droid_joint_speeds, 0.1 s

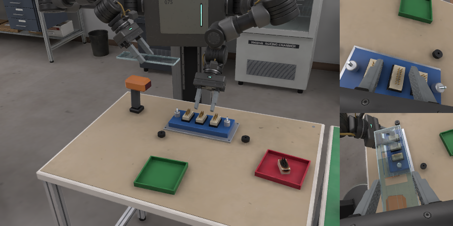R joints 106 40 -84 116 -57 14 -79, 503 -84 259, 15 63 -77, 97 -23 0, 56. L joints 104 22 -118 127 -64 -48 1, 554 132 91, 70 -15 -69, -18 -98 2, 48. Torso joints 619. Camera 1684 246 744, -84 -18 -51, -18 98 -5

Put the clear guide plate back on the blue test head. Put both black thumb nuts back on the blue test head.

[0.00, 0.01, 0.00, 0.01, 0.00, 0.00, 0.00, 0.58, 0.10, 0.24, 0.11, -0.32, 0.00, 0.78, 0.04, 0.56, 0.001]
